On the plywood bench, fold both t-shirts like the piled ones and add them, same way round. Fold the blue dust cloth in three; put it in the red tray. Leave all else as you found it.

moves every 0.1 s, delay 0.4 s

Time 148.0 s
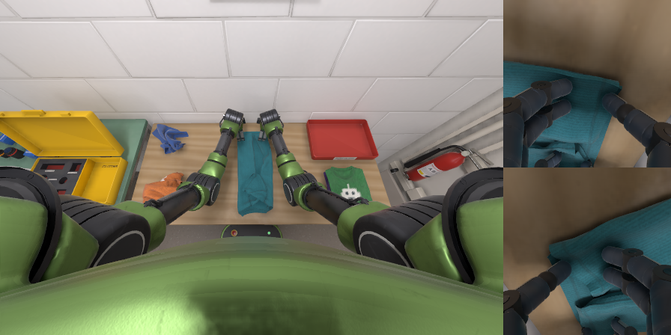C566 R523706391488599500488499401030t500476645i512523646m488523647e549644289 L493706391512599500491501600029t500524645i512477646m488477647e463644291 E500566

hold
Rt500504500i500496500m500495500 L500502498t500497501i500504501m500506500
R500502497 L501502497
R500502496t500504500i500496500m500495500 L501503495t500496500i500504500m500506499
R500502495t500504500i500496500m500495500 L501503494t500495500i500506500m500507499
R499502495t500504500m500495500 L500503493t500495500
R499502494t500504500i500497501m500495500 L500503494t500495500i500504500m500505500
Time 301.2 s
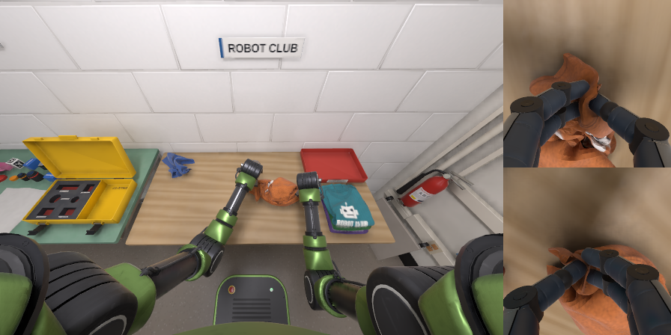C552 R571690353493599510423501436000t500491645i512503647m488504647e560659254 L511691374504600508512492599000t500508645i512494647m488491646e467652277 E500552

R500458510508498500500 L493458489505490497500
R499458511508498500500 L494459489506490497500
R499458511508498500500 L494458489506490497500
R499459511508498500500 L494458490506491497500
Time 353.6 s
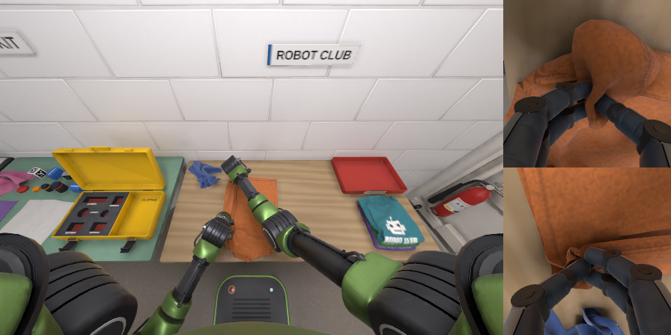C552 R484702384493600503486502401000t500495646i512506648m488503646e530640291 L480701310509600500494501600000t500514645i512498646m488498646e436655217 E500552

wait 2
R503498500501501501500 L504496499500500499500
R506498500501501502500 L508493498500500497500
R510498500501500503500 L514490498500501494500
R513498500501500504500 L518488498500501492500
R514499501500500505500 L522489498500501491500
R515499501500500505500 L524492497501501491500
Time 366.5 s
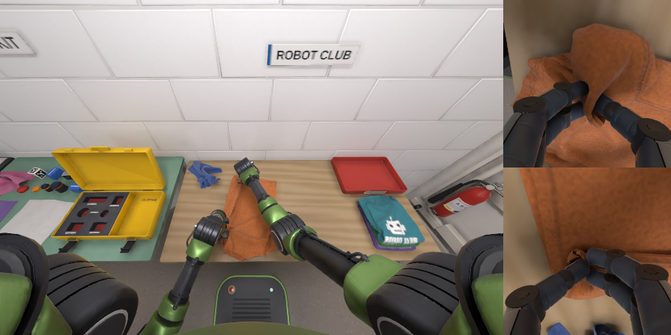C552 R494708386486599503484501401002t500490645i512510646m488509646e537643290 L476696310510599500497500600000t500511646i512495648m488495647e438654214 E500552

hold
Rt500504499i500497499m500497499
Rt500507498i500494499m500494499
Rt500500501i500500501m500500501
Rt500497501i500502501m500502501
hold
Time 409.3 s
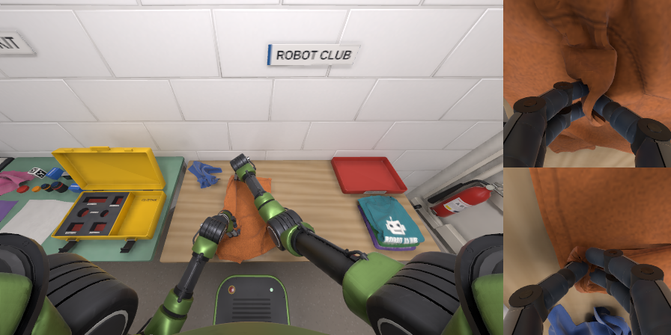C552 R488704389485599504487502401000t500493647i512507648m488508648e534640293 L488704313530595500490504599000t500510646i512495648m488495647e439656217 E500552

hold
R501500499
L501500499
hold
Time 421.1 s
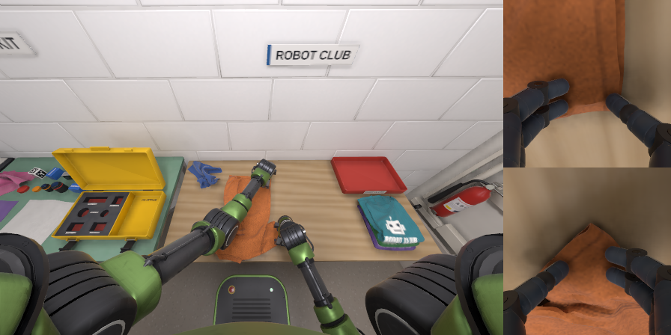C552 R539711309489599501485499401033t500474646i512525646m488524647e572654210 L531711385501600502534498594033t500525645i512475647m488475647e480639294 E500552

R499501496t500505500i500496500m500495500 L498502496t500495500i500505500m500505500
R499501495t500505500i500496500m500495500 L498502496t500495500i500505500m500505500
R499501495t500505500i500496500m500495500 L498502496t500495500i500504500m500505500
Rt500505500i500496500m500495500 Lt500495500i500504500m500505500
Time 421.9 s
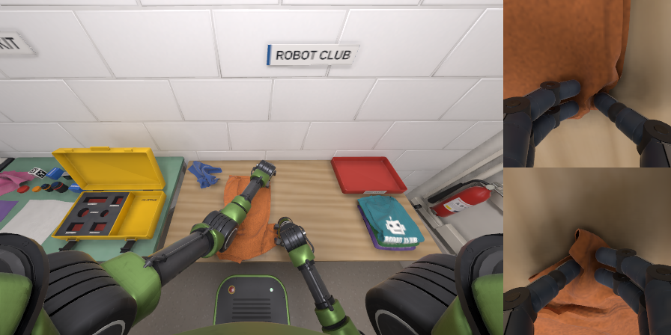C552 R538711307489599500486499401011t500486645i512516646m488513647e573653209 L530711383502600502534497594011t500514646i512486646m488486646e479641293 E500552

Rt500504500i500496500m500494499 Lt500494500i500504500m500505500
Rt500499500i500495500m500493499 L499503498t500494500i500505500m500506500
Ri500494500m500493499 Lt500499499i500505500m500506499
Ri500494500 Li500506500m500507499
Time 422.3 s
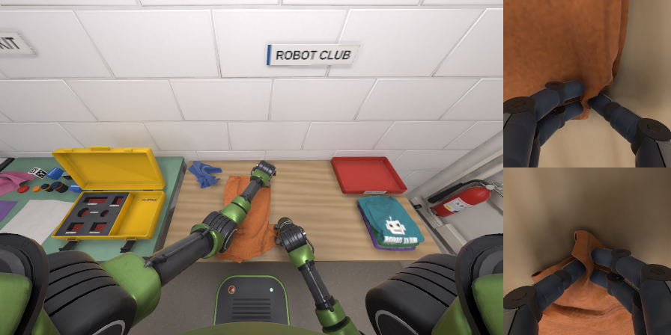C552 R538711307489599500486499401002t500491645i512512646m488508647e573653209 L530711383502600502534497594002t500509646i512490646m488491647e479641292 E500552

Ri500493499 Li500507499m500502499
Ri500493499 Li500507499
Rt500503499i500497499 Lt500491496i500506497m500507497
Rt500509496i500493497m500490496 Lt500485493i500510495m500512495
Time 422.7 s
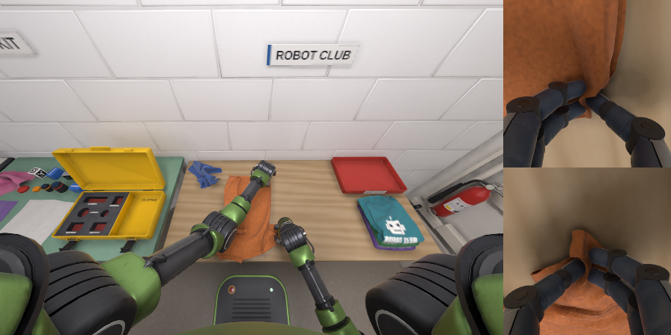C552 R538711307489599500486499401001t500490646i512509647m488505648e573653209 L530711383502600503534497594000t500508647i512491648m488493648e479641293 E500552

Rt500516493i500489494m500486493 Lt500480490i500514493m500516493
Rt500519491i500486493m500483491 Lm500515493
hold
hold
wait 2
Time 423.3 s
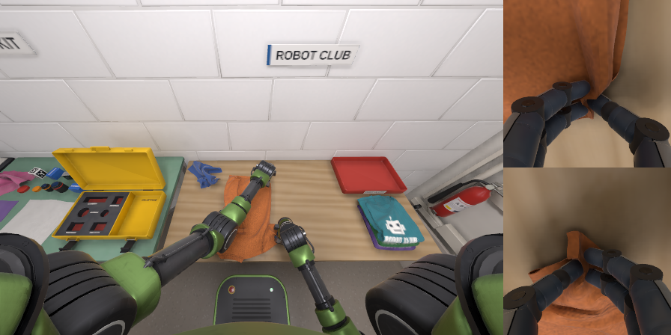C552 R538711307489599500486499401000t500490645i512505646m488503648e573653209 L530711383502600502534497594000t500508646i512495647m488495647e479641293 E500552

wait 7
R499495499 L499498499500500499500
R498488499 L498493499500499497500
R497479500 L497486500501498495500
R495471500 L496479501501497493500
R493467500 L494477501502496492500t500482491
R491465500 L493477501501495491500
R489466501 L492481501501494490500
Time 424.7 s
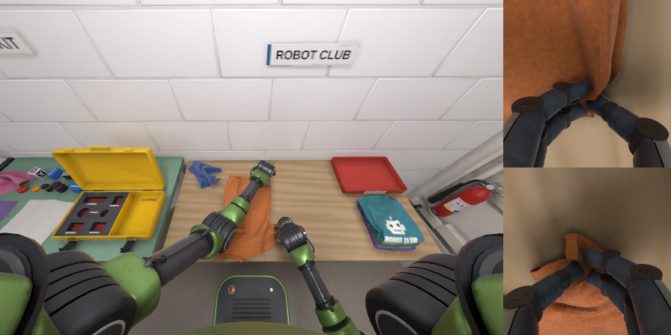C552 R538709307489599500485498401000t500490645i512504646m488503648e573653209 L530710383503600502534497594000t500508646i512495647m488495647e479641292 E500552

R487467501 L492483502501494489500i500513493
R484469501500499500500 L490487502500494489500
R482470501500499501500 L489488502500493489500
R479472501 L488490502500493489500
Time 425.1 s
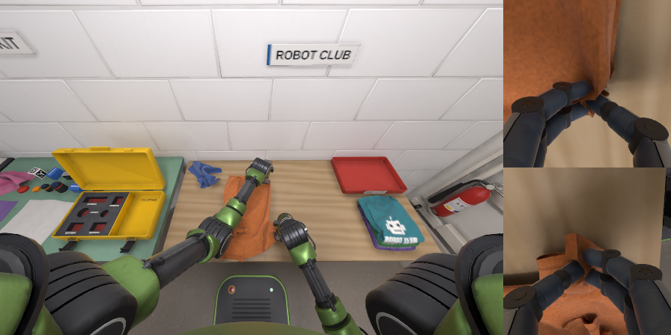C552 R536698307489599500485499401000t500490645i512504646m488503648e573654210 L529703383512599504529493595000t500508646i512495647m488495647e475644289 E500552

R476475501499499502500 L487491501500492488500
R472480501499499502500 L485493502499491487500
R469486501500499503500 L482496502499490486500
R467493501500499504500 L479498502498489485500
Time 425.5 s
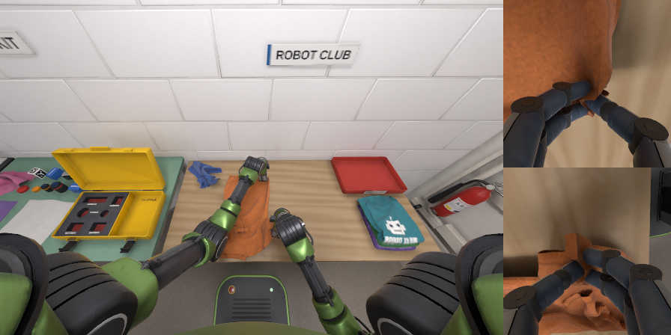C552 R530687308489599500486499401000t500490645i512504646m488503648e573656217 L525698385526597506519489597000t500508646i512495647m488495647e470647286 E500552

R466498501500499505500 L476500502498488486500
R465501502500499505500 L475501502498488486500
R465503502500499505500 L474501502498488487500
R466504502500499505500 L474502502498489487500
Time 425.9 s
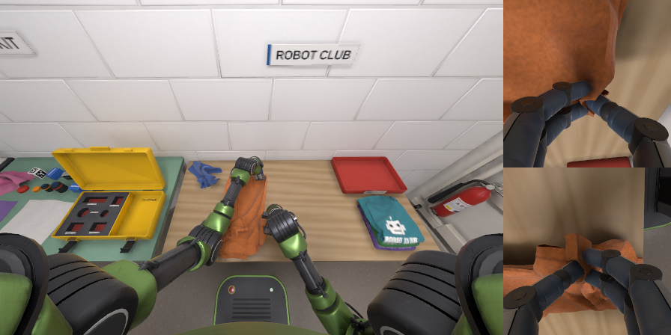C552 R522682309486599500487498401000t500490645i512504646m488503647e572657223 L521697385537592508509488599000t500508646i512495647m488495647e467649284 E500552

R466505502500499505500 L475502502497490488500
R466507502 L476504501497491488500
R467509502500499502500 L478504501497491489500
R469513502 L480507501497492490500
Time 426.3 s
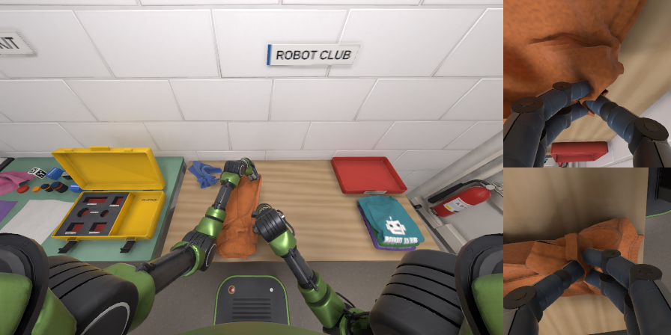C552 R509683310480598500488497401000t500490645i512504646m488503647e569659230 L513697387552585512492491599000t500508646i512495646m488495647e461652280 E500552

R471517501 L482509501496494491500
R473521501500499500500 L483511501496495492500
R475524501 L485511501497495493500
R478526501 L487512501498496494500
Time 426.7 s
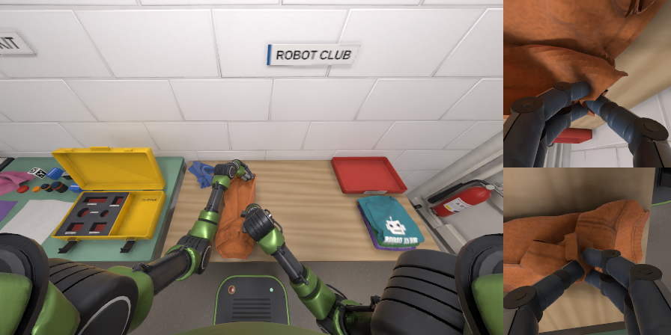C552 R500685311478598500489497401000t500490645i512504646m488503647e567660234 L506698388560579514482496598000t500507646i512495646m488495647e458653278 E500552

R480527501501499501500 L489513500498496495500
R484523500 L492511500498498496500
R488518500 L495508499499498497500
R494510499 L497504499
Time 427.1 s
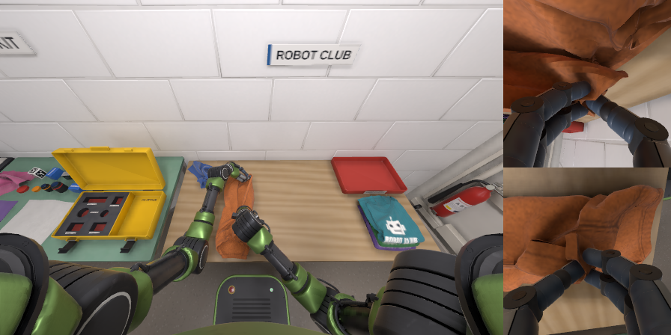C552 R491692312478598499490497401000t500490645i512504646m488503647e564660238 L501701388566573514476502597000t500507645i512495646m488495647e456653278 E500552

hold
R500501499 L500500499500500500500
hold
R500500499
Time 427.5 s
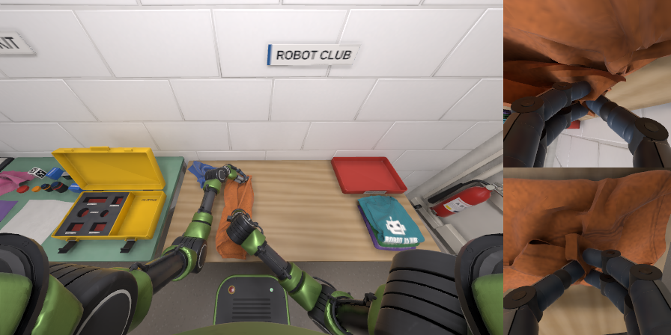C552 R486700312477597500491498400000t500490645i512504646m488503647e562660240 L498705388569570515474506596000t500507645i512495646m488495647e454653278 E500552

hold
hold
hold
hold
L501499500
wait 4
R503495499 L502496499
R507489498 L504493498500500501500
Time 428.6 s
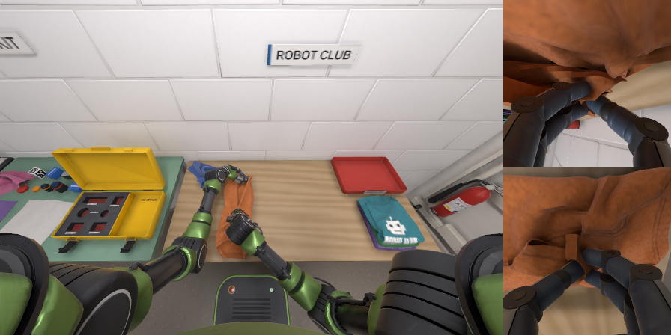C552 R485700312477597500491498400000t500490645i512504646m488503647e562660240 L498705388569570515474506596000t500507645i512495646m488495647e454653278 E500552

R512482497 L508489497501501502500
R516478496500500499500 L511486497501502502500
R519476496500501499500 L513484497502502503500
R522476496 L515485497502503503500
R524477496500501499500 L516487496502503504500
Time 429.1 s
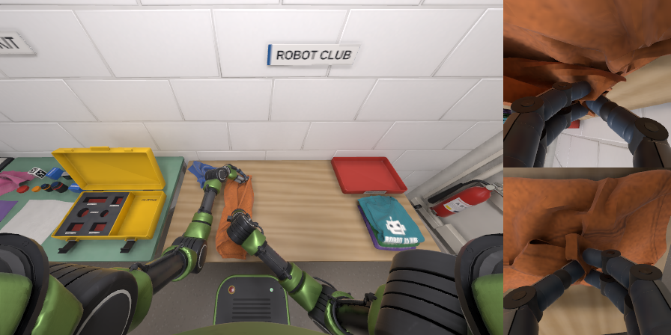C552 R487698312477597500491498400000t500490645i512504646m488503647e562660240 L499704388569571515474505596000t500507645i512495646m488495647e454653278 E500552

R526480495 L518489496502503504500
R527483495500501498500 L520492496502504505500
R529487495500501498500 L522495496503504505500
R530490495500501497500 L524498496503505506500
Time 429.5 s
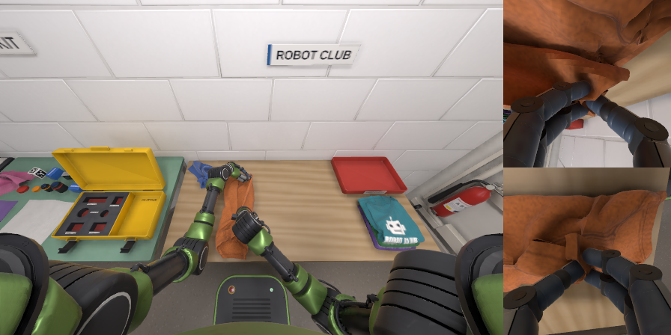C552 R493691311478598500490498401000t500490645i512504646m488503647e564660238 L503700387567573514476503597000t500507645i512495646m488495647e455654277 E500552

R531492495500501497500 L524499496503505506500
R532493494500501496500 L525500495502505506500
R531494495500501496500 L525500495502506506500
R529495495500500496500 L524501495502505505500
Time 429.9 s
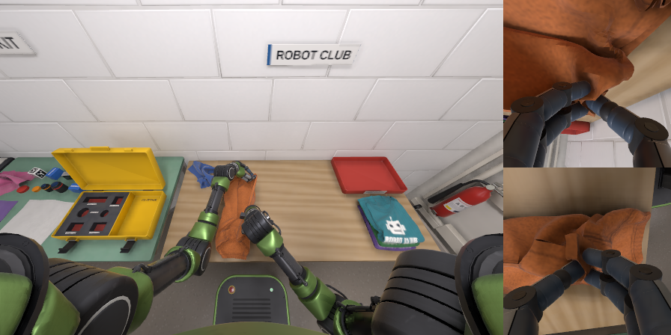C552 R502686310480598500489498401000t500490645i512504646m488503647e567659234 L510698386564576514480499598000t500507645i512495646m488495647e458653277 E500552

R524497496500500496500 L521501496502505504500
R507501497500500496500 L509502497501501499500
R489506498 L496503498500498494500
R475509500500499498500 L486504499499495491500
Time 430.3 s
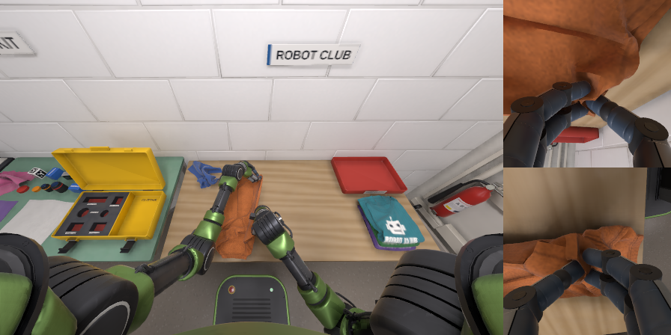C552 R512683308483599500488498401000t500490645i512504646m488503647e571659229 L518698385559580512487495599000t500507645i512495646m488495647e461653278 E500552

R471512501500499498500 L482504499498494490500
R470514501 L482504500498495490500
R472516501500499500500 L483505499498495491500
R474518500500499500500 L484506500498496493500
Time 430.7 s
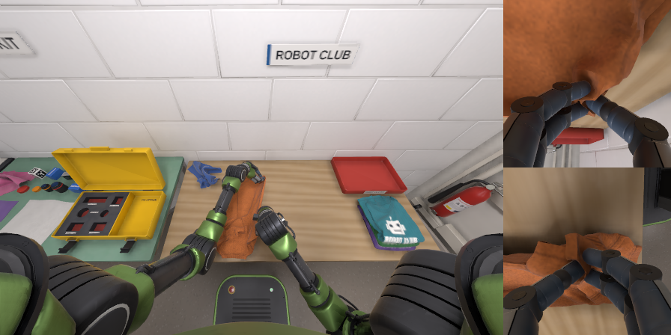C552 R514684308487599500488499401000t500490645i512504646m488503647e571658228 L520699384560579512488494599000t500507645i512495646m488495647e461653278 E500552

R476520500 L485507500499496494500
R478523500500499500500 L486508500499497495500
R479524501 L488509499499497496500
R484521500501499501500 L491507499499498497500
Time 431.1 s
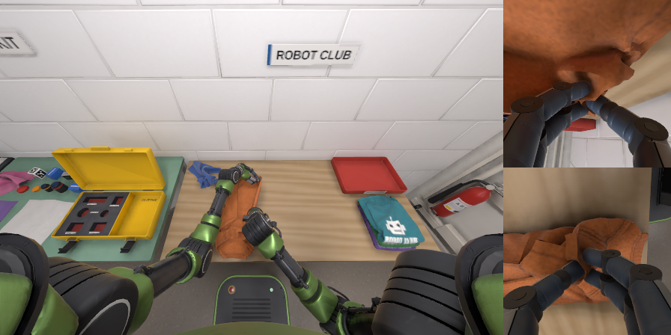C552 R504690309488599500489499401000t500490645i512504646m488503647e568659234 L514701384568572514481499598000t500507645i512495646m488495647e458654276 E500552

R489516500 L493505499
R494510499 L496503500499499499500
R497505499500499500500
R499501499
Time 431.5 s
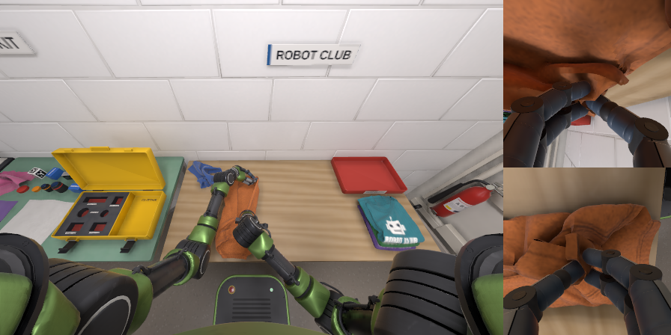C552 R497698309489599500490499400000t500490645i512504646m488503647e566660237 L510703385571568515478501597000t500507645i512495646m488495647e457654275 E500552

L500499499
hold
hold
R500501499500500499500 L499499499
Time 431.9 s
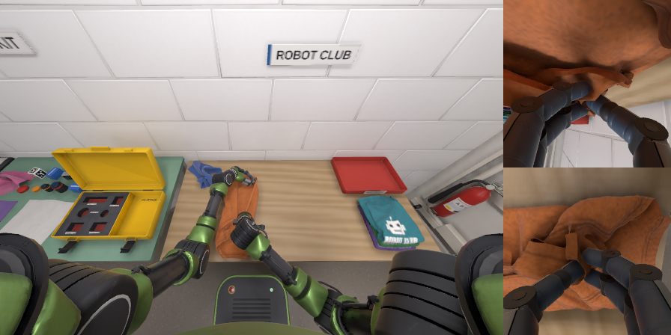C552 R495700309488599500491499400000t500490645i512504646m488503647e566660237 L509704385572568515477503597000t500507645i512495646m488495647e456654275 E500552

R500504499500500498500 L497500500
R499507498500500497500 L494500500500500499500
R499509498501500496500 L493501500
R499508498501501496500 L493500500499499498500
R499506498501501496500 L494500500
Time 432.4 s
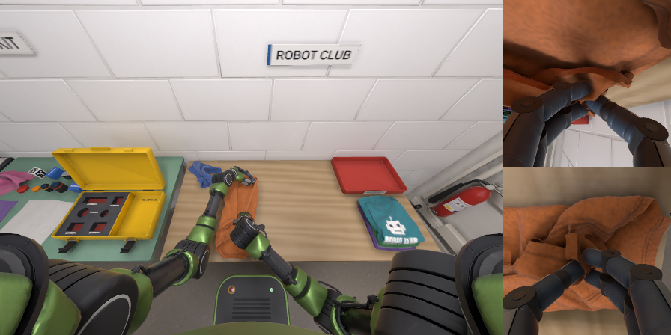C552 R495700309489599500491499400000t500490645i512504646m488503647e565660237 L509704385572568515477503597000t500507645i512495646m488495647e456654275 E500552

hold
R500501499500500499500 L498499499500500500500
L500499499
hold
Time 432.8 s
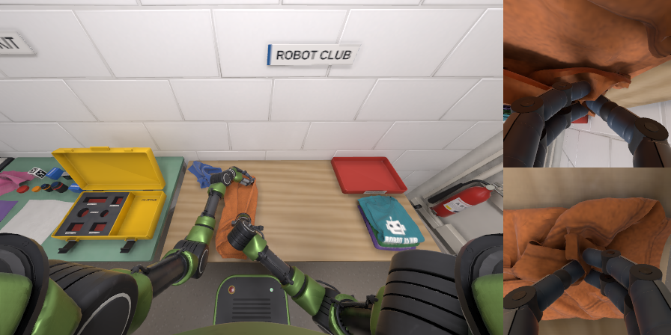C552 R495703309494600500490500400000t500490645i512504646m488503647e564660238 L507705385573567515476504597000t500507645i512495646m488495647e456654275 E500552

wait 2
R500500499t500517492m500485492 Lt500483491m500514493
Rt500510494i500495496m500493495 Lt500491494i500505496m500506496
Rt500496499i500509500m500509499 Lt500506498i500492499m500492499
Rt500486500i500518500m500520499 Lt500516500i500482500m500482500
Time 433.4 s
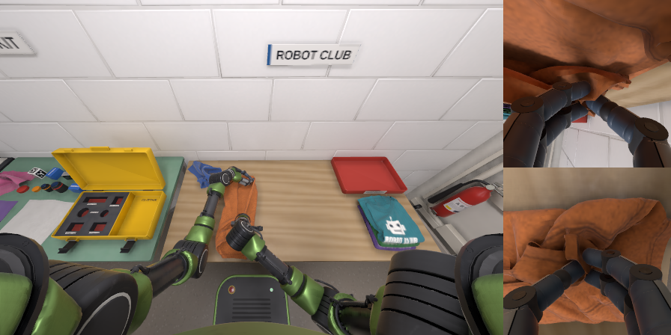C552 R495704309494600500490500400000t500490645i512504646m488503647e564660239 L506705385573567515476504597000t500507645i512495646m488495647e455654275 E500552

Rt500484501i500519501m500521500 Lt500518501i500481501m500481500
Li500487501
Rt500495500i500506500m500507500 Lt500505501
Rt500499500m500502500 Li500499500m500498500
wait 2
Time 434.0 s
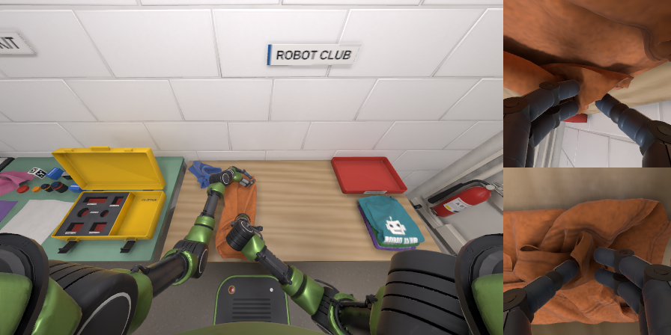C552 R495704309494600500490500400026t500477645i512521646m488520646e564660239 L506705385573567515476504597026t500522645i512479646m488479646e455654275 E500552

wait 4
R499494499 L495494499500500502500
R499487499 L490488499500501504500
R498478499500499501500 L485480499501501508500
R499473499 L483474499501502511500
R502475499500500502500 L489474499501503515500
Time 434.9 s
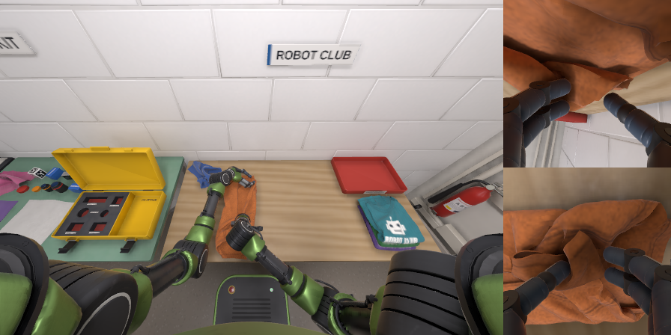C552 R495704309494600500490500400032t500475645i512524646m488524646e564660239 L506705385573567515476504597032t500525646i512476646m488476646e455654275 E500552

R507481498500501502500 L497478498501504518500
R514487497500502503500 L508483498501505519500
R522491497500502503500 L516486497502506519500
R529493496500503503500 L523488496502507519500
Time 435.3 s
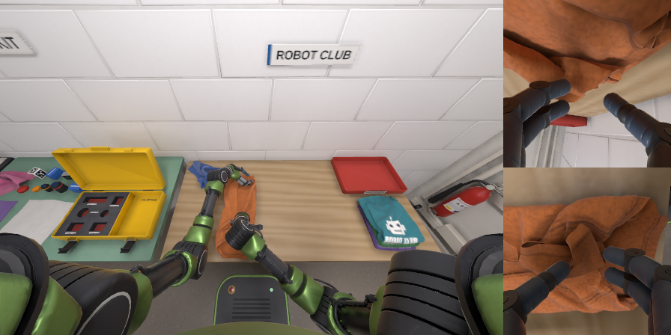C552 R495697309494600500491500400032t500475645i512524646m488524646e563660239 L501699385567573515478501597032t500525646i512476646m488476646e455655274 E500552

R534494495500504503500 L529491494502508519500
R537496494500505503500 L534493494502509518500
R537497494500505502500 L537495494502508517500
R531498495501504502500 L533497495501507513500
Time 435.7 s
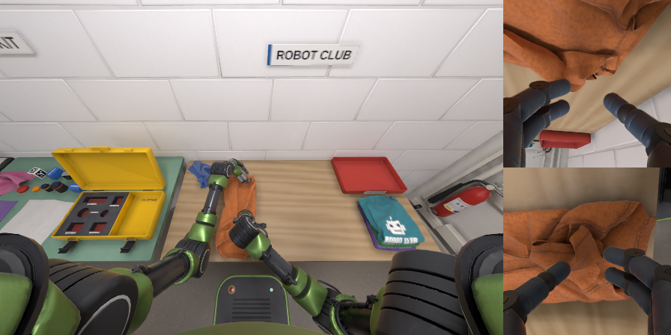C552 R498693308491600500490499401032t500475645i512524646m488524646e566660237 L503694385553584513483496598032t500525646i512476646m488476646e457654276 E500552

R523499496 L526498496501505510500
L515498497
R506499498
R501499499 L501499499
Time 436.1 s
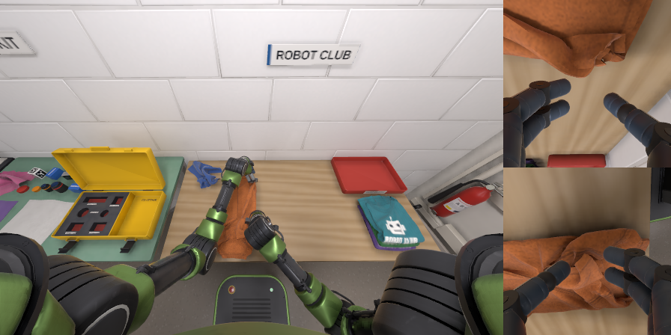C552 R509691307487599501485499401032t500475645i512524646m488524646e572659229 L512692383535593511494491599032t500525646i512476646m488476646e463652279 E500552

hold
hold
hold
R499503500 L503503499499500501500
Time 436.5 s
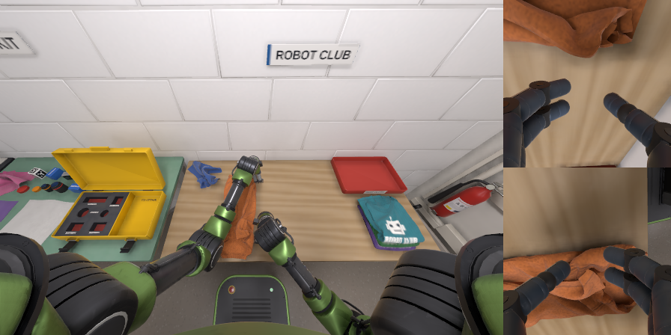C552 R515691306486599502483499401032t500475645i512524646m488524646e575657225 L518691382527596511499489599032t500525646i512476646m488476646e467651281 E500552

R499506501499500499500 L506508499499500502500
R498511503499499499500 L509515499498501503500
R497514504 L510520499497501504500
R494518504499498499500 L509523499496501505500
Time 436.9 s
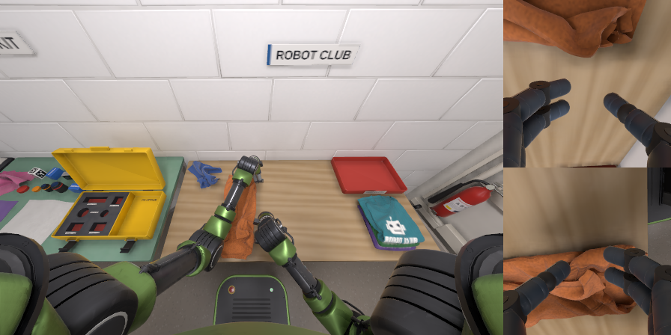C552 R515691306486599502483499401032t500475645i512524646m488524646e575657225 L519692382527596510499490599032t500525646i512476646m488476646e467650281 E500552

R491520504499498499500 L506524499496500504500
R487521503500498500500 L500523499497499503500
R484521502500498501500 L494520500497498501500
R480518502 L487517500
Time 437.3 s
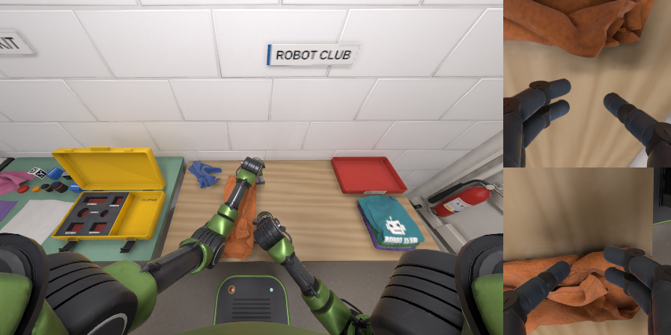C552 R515695307487599501484499401032t500475645i512524646m488524646e574658225 L521697382524597508500492600032t500525646i512476646m488476646e469649282 E500552

R477514501500498502500 L482512501498497500500
R475508502 L479508501499497499500
R473504501500499503500 L478504501499496499500
R472501502501499503500 L479501501499496498500
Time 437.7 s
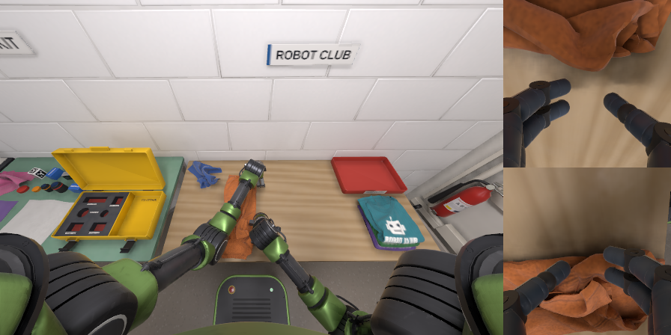C552 R510703308487599500486498401032t500475645i512524646m488524646e572658228 L521705382521598504499497600032t500525646i512476646m488476646e471648285 E500552

R472501501501499504500 L480500501500496497500
R472500501500499504500 L481499501500496496500
R473500501500499504500 L481500501500496496500
R472500502500500504500 L481500501499497495500
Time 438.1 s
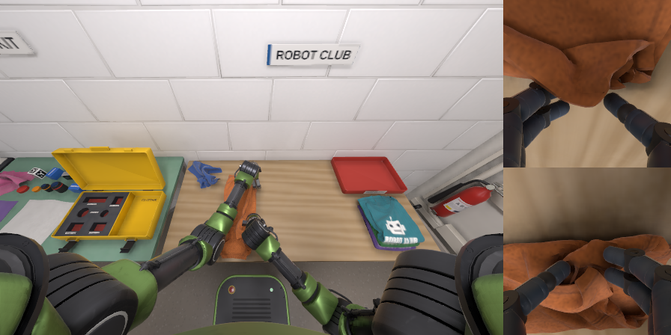C552 R503705309485599499487498401032t500475645i512524646m488524646e570659231 L515707383522598503495498600032t500525646i512476646m488476646e469648284 E500552

R472500502500500504500 L480500501499497495500
R472500501500500504500 L479500501499496494500
R473499501500499504500 L479500501500496493500
R475499501500499504500 L477499500500495492500
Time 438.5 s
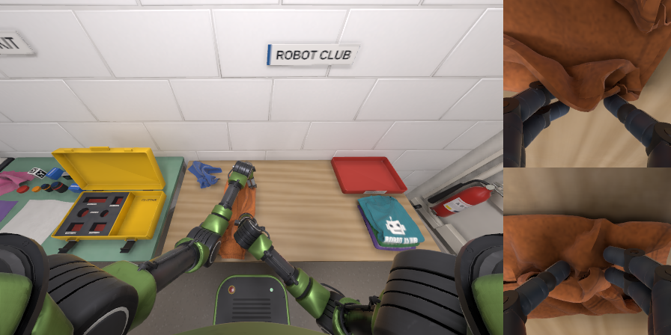C552 R493705310481598500489498401032t500475645i512524646m488524646e567660236 L509707383525597504491499600032t500525646i512476646m488476646e466650283 E500552

R478496501500500504500 L476497500500495491500
R484490500500500504500 L478490500500496492500
R490482500 L483482499501497493500
R495476499 L488477499501497495500
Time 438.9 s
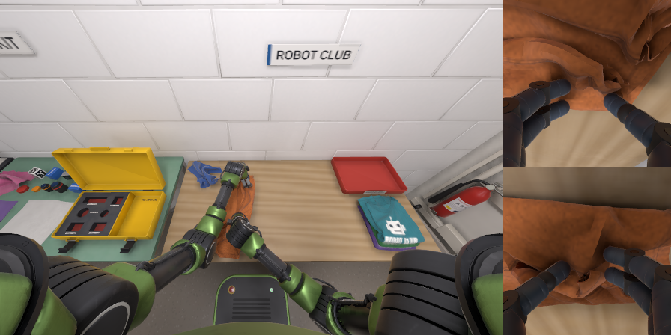C552 R484705311477597500489497401032t500475645i512524646m488524646e563660239 L502707384532595504487500599032t500525646i512476646m488476646e462651282 E500552

R498474499500500501500 L492475498501498496500
R499477499 L494477499501498497500
R500482499 L496482499501499498500
R500489499
